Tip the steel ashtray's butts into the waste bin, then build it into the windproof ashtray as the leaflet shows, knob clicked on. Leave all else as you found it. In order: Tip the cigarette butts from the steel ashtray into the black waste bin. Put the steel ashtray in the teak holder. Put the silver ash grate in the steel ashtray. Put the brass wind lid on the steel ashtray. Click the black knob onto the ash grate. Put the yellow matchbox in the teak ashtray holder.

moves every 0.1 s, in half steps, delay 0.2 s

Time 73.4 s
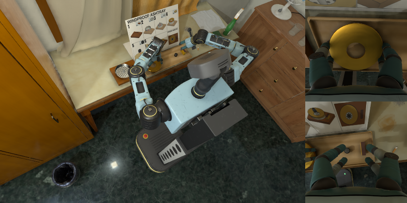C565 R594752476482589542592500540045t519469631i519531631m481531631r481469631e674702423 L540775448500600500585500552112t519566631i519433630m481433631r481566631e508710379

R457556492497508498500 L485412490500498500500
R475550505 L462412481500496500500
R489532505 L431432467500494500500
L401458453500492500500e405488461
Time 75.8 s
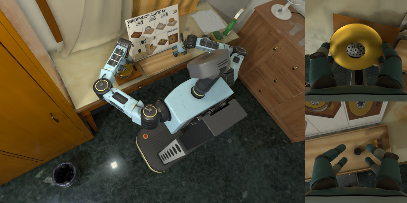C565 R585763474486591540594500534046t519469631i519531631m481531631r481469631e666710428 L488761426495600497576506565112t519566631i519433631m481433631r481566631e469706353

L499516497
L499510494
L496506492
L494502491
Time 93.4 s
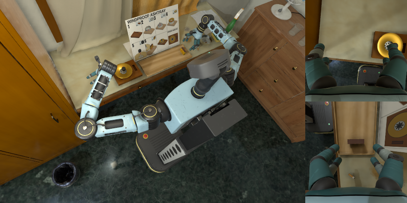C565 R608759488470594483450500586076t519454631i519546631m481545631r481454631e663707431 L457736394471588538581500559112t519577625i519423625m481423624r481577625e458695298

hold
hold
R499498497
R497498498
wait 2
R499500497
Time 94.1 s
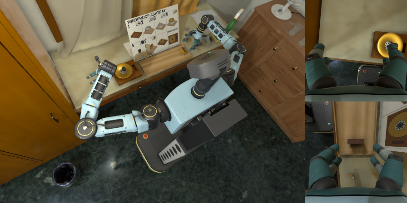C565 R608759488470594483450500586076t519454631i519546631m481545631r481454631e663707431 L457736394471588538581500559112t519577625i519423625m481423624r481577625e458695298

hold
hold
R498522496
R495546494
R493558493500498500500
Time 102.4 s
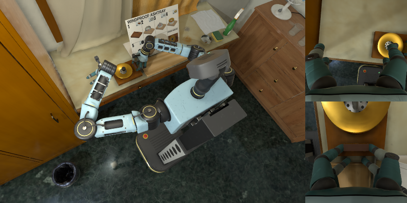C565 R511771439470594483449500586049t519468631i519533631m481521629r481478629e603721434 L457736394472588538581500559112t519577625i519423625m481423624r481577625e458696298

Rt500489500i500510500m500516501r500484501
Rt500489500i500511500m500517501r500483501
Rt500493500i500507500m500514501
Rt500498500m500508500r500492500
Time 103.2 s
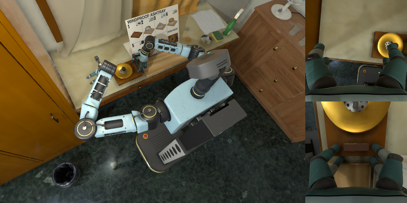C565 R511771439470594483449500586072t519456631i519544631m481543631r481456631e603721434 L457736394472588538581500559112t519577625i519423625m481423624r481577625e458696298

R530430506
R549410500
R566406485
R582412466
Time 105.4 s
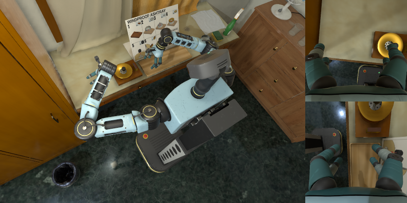C565 R532746431470594483449500586072t519456631i519544631m481543631r481456631e623715440 L457736394472588538581500559112t519577625i519423625m481423624r481577625e458695298

hold
hold
hold
hold
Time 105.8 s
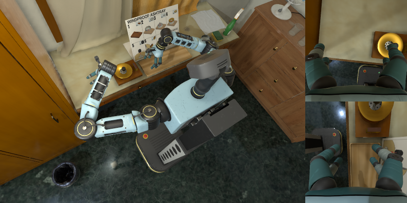C565 R532746431470594483449500586072t519456631i519544631m481543631r481456631e623715440 L457736394472588538581500559112t519577625i519423625m481423624r481577625e458695298

done
